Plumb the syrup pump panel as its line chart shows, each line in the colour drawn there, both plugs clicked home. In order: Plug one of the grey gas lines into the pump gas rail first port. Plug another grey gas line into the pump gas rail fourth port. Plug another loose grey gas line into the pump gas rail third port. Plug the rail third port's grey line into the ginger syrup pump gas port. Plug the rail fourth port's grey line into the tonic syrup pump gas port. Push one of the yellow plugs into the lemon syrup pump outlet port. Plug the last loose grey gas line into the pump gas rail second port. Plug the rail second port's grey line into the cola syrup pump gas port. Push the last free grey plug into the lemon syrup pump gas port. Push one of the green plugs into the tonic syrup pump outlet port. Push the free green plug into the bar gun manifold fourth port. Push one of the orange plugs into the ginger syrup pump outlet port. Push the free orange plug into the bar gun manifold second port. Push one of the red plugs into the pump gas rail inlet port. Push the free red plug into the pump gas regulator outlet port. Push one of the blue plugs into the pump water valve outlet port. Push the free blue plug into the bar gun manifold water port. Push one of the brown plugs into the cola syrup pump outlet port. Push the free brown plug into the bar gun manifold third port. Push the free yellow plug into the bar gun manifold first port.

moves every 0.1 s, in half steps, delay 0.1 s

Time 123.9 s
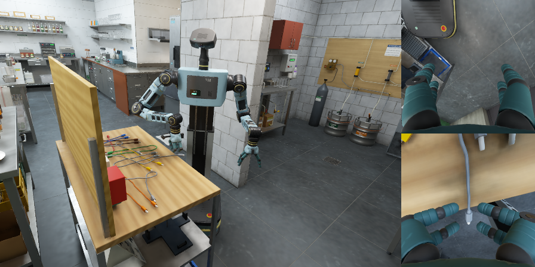C523 R467665561501600501461500592025t519480609i519521609m481521609r481478610e403610602 L588675555500600500600500495112t519566631i519434631m481434631r481566631e584619632

R498536501t500502499i500497499m500497499r500503499
R500524502t500504498i500494497m500494497r500506497
R500516502t500498502i500503503m500503503r500497503
R500508502
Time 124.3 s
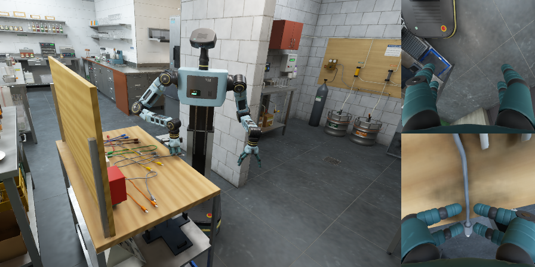C523 R466672561502600501462500592015t519484607i519515606m481515607r481485607e403610604 L588675555500600500600500495112t519566631i519434631m481434631r481566631e584619632

hold
Rm500502501r500498501
hold
Rt500499500
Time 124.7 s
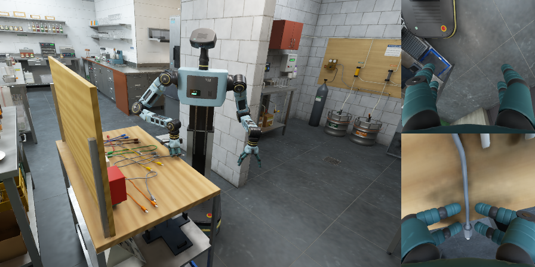C523 R466673561502600500462500592019t519482609i519518609m481518609r481482609e403610604 L588675555500600500600500495112t519566631i519434631m481434631r481566631e584619632

Ri500501500
Rt500505500i500495500m500495500r500505500
Rt500505500
Rt500505500m500495500r500505500
